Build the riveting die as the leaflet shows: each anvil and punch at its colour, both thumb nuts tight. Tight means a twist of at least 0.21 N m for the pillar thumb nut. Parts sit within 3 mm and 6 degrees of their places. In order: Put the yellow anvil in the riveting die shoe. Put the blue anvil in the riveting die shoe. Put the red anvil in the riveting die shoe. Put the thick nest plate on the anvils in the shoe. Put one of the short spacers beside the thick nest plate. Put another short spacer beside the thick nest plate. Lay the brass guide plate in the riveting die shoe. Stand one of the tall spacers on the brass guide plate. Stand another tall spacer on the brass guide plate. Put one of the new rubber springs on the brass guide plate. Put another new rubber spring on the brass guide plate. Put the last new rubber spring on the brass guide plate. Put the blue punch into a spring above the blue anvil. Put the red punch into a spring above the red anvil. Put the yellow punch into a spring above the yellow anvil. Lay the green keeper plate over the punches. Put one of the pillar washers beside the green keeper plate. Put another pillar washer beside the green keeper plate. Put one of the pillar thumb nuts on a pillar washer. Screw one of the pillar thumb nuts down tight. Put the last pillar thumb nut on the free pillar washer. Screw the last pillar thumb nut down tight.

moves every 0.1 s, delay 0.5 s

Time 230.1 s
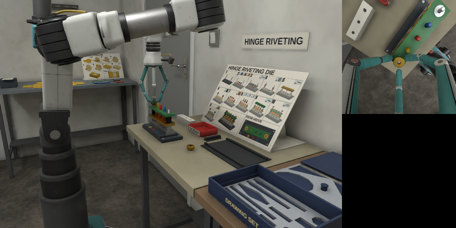C516 R478557512500600500423500436034t500476700i520511700m480512699e518477433

R499499500500432500500
R498499500500433499500
R499499500500433499500
R499499501500433499500
R499499501500432500500
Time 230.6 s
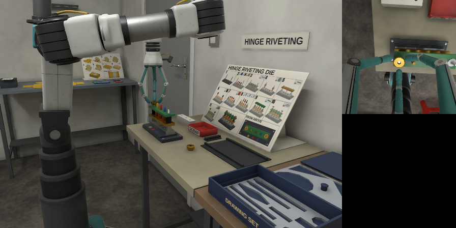C516 R478557512500600500509500400034t500476700i520511700m480512699e518481433

R498500500499432500500
R499499500500433500500e501507498
R498499500500433499500
R499499500500433499500
R499499500500432499500
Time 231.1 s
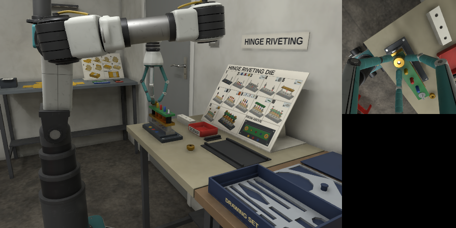C516 R478557512500600500592500460034t500476700i520511700m480512699e519485434

R499499501500432500500
R498499501500433500500e500503499
R498500501499436500500
R498502501499454499500
R498504501t500504500i497499500m502499501
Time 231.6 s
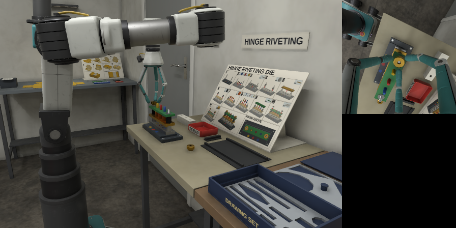C516 R478557512500600500590500544034t500476700i520511700m480512699e519487434

R499504501500490500500t500506500i496498500m506496501
R499503500500501500500t500506500i496498500m504498500
R499501500500521500500t500506500i496498500m505497500
R499500500500542500500t500501499i496498500m501499499
R498500501500557500500t500506498i493496498m508495497
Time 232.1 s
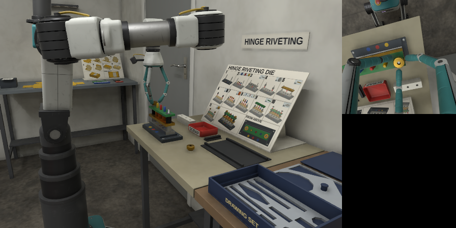C516 R477557512500600500526500597033t500476700i520511700m480512699e519489434

R498500501500564500500t500515495i483490493m518489493
R499499501500567500500t500518494i479489491m521487491
R499499501500568500500e500494497
R499499501500568500500
R499499501500567500500
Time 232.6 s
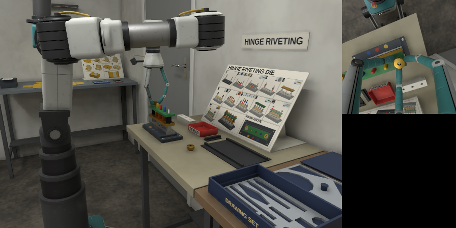C516 R478558512500600500548500588024t500482700i516509700m484510700e519490434

R499499501500567500500t500519493i477487490m524487490
R499499501500567500500t500516495i479489492m521489492
R499499501500568500500
R499499501500568499500e500492497
R499499500500568499500i479488491
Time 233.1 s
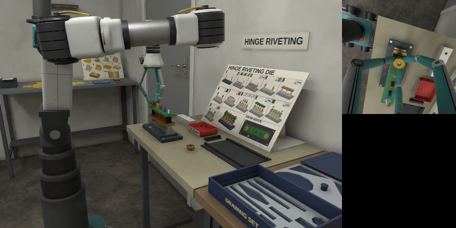C516 R477559512500600500599500511021t500484699i515508699m485508699e519488434

R499499500500567499500
R499499500500567500500t500517494i478487490m522488491
R499499500500567500500t500516495i479489491m521489492
R499498500500568500500e500492496
R499498500500568500500
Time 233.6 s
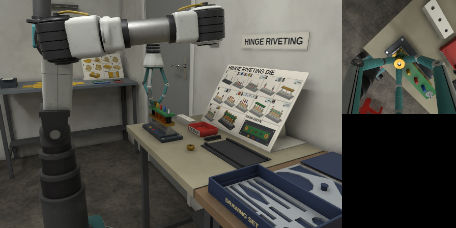C516 R477559512500600500558500418021t500484699i515509699m485508699e519485434

R499498500500568500500
R498499500500567500500t500517494i477488490m522488491
R498499500500567500500t500516495i478489491m520489492
R498498500500567500500e499490497
R498498500500568500500t500517494i477488490m522489491
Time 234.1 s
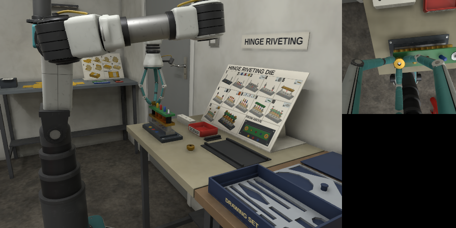C516 R478559512500600500475500403021t500484699i515508699m486508699e519483434

R498498500500568500500t500519493i474486488m525487489
R498498500500568500500t500517494i477488490m522489491
R498498500500567500500t500519493i474486489m525487490
R498498500500567500500t500522492i471485487m528486488
R498498500500564500500t500517494i477488490m522489491e498488497
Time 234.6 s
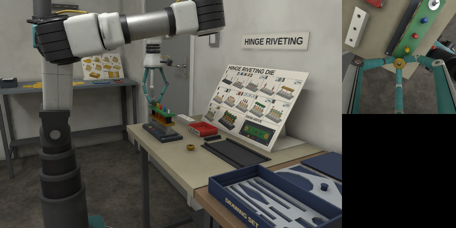C516 R478559512500600500403500475021t500484699i515508699m486508699e518479434

R497498501500546500500t500506498i492496497m508496497
R497497501500525500500t500499500i501500500m499500500
R498494501t500499500m499501500
R498492501t500499500i502501500m499501500
Rt500499500i502502500m499501500
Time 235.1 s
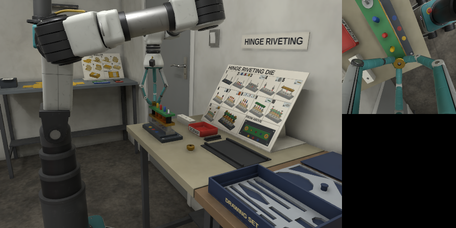C516 R478559512500600500418500558020t500484699i515509699m486508699e517476434

Rt500497500i503502500m497502500
hold
hold
Rt500499500i501501500
hold
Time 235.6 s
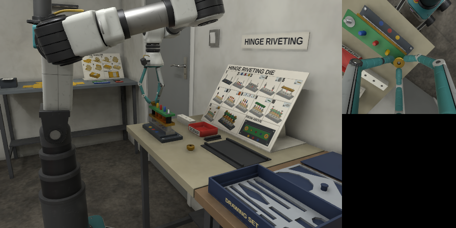C516 R478557512500600500440500580027t500480699i517510699m483510700e516472434

R499499500500489500500t500499500
R499499500500468500500
R499499500500449500500
R499499500500439500500
R499499501500435499500
R499499501500433499500
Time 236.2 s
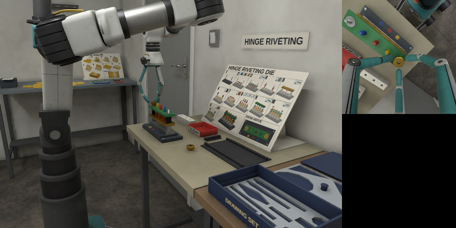C516 R478557512500600500438500578033t500477699i520512699m480511700e516472434

R499499501500433499500e502509499
R498499500500433500500
R498500500500433500500
R499499500500432500500
R499499500500432499500
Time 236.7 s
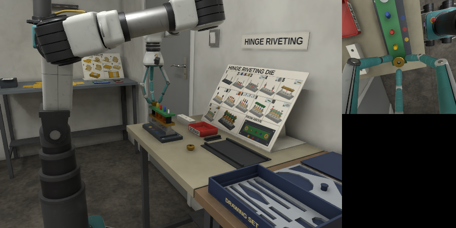C516 R478557512500600500402500518033t500477700i520512699m480511700e517476433

R499499501500433499500e501508500
R498499501500433499500
R498499500500433500500
R499500500500433500500
R499499500500433500500
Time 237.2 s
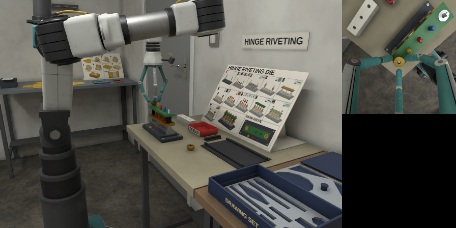C516 R478557512500600500430500429033t500477700i520512699m480511700e518480433

R499499501500432499500e501506499
R498499500500432499500
R498499501500432500500
R499499500500433500500
R499499501500433500500
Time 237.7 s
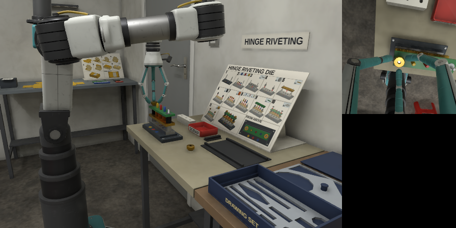C516 R478557512500600500528500404033t500477700i520512699m480511700e519485434

R499499500500433499500e500503499
R499499500500433499500
R499499501500433499500
R499500501499433500500
R499500501499432500500
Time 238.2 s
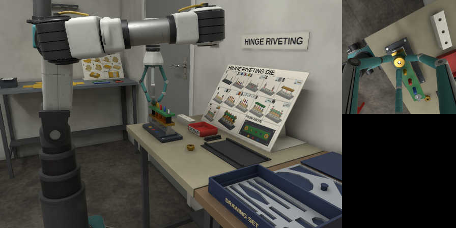C516 R478557512500600500592500460033t500477700i520512699m480511700e519487434

R498499501500432500500
R498499500500432500500
R498500500500444499500
R499503500500465499500
R499504500t500505500i496498500m505497500
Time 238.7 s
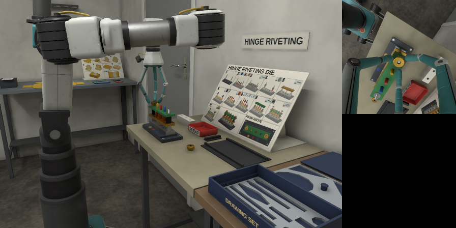C516 R478557512500600500585500553033t500477700i520512699m480511700e519488434

R499504500
R499502500500510500500t500505500i496498500
R499501501500532500500t500501500i496497500m501500500e500497498
R499500501500551500500i499500500
R499499501500562500500t500509497i489495496m511493496
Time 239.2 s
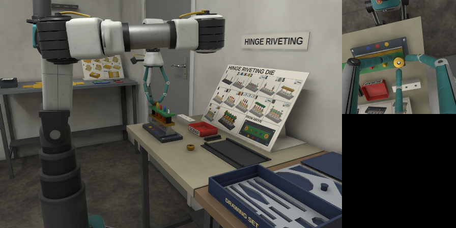C516 R478557512500600500524500597033t500477700i520512699m480511700e519491434

R499499500500566501500t500516494i480491492m520487492
R498499500500567501500t500517494i480489492m520485491
R498499500500567500500e500494498
R498499501500567500500i480489492m519484491
R498499501500567500500t500516495
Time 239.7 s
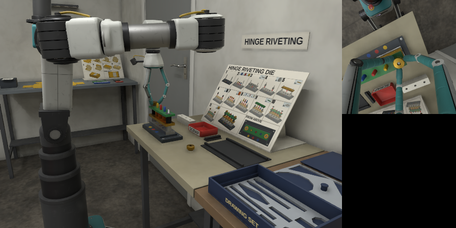C516 R478558512500600500556500583024t500481700i517509700m485510700e519491434

R498498500500568500500t500517494i479488491m520483490
R498498500500568500500t500519493i477486490m523481489
R498498501500568500500t500520493i475485489m524480488
R498498501500567500500t500521493e500494497
R498498501500567500500t500521492i474485488m525479487
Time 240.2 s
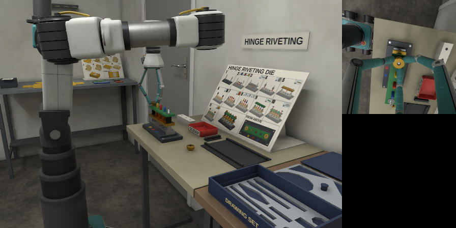C516 R478559512500600500600500492020t500483699i514509699m487510699e519489434

R498498501500567500500t500522492
R499498501500568500500i473484487m526478486
R499498501500568500500
R499498501500568500500e500492496
R499498501500567500500
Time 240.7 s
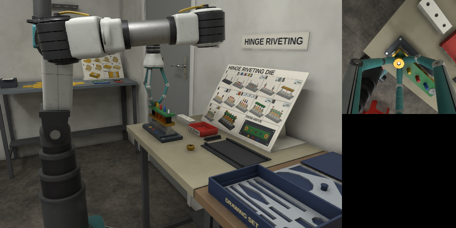C516 R478559512500600500558500419020t500483699i514509699m487509699e519487434

R499498501500567500500
R499498501500568500500
R499498501500568499500
R499498501500568499500i474483488m526477486
R499498501500567500500e499491497
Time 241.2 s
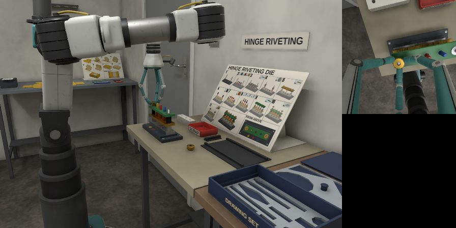C516 R478559512500600500465500406020t500483698i513509699m486509699e519485434

R499498501500567500500
R499498500500567500500
R499498500500568500500
R499498500500568500500
R499498500500556500500t500511496i487491495m513488494
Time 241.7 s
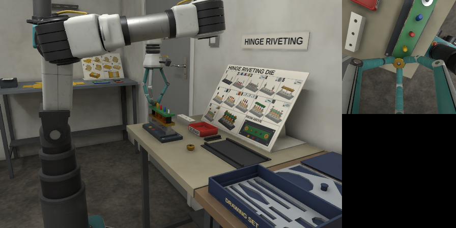C516 R478559512500600500403500475020t500483698i514509699m486509699e518482434

R499497500500535500500t500499500i501500500m501500500
R499495500m499500500
R499493500500506500500t500499500i501501500m499501500
R499493500t500499500i501501500m498500500
Rt500498500i502501500
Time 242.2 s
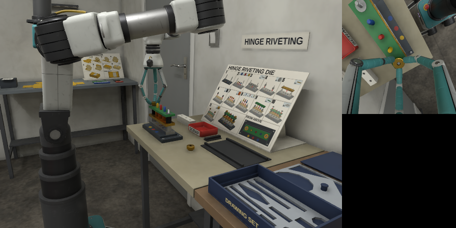C516 R477559512500600500430500571020t500483699i514509699m486509699e518477433

Rt500498500m498500500
Ri502501500m497501500
Rt500498500i502501500
Ri502501500
R498499501500496500500t500498501m499500500
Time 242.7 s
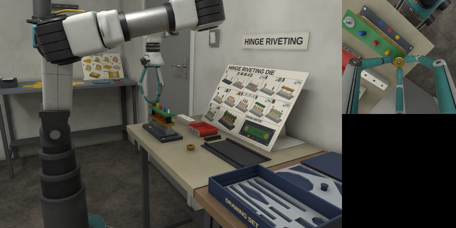C516 R478557512500600500441500581026t500480699i517510699m483511700e518476433

R498499501500478500500
R499499501500457500500i501500500e501505499
R499499500500442499500
R499499500500435499500
R498499500500433499500
R499499501500432500500
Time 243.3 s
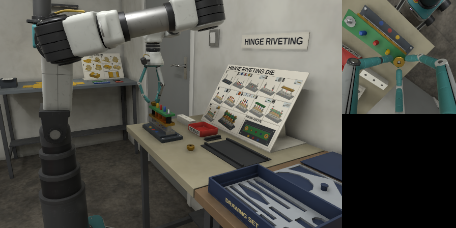C516 R478557512500600500438500579033t500477699i519512699m480512700e517476433

R499499501500432500500
R499500500500432499500
R498499500500432499500
R498499500500431499500e501506499
R498499500500431499500
